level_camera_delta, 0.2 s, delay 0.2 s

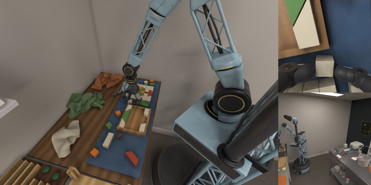R -42 651 657, -3 100 2, -88 -4 48, 30, tips 0 -28 158, 30 125 157, 0 25 161, -30 123 158. Camera 687, 2 65 76, 100 -3 0

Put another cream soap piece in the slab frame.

R500500500500500500493t500504500i500500500m500495499r500502499
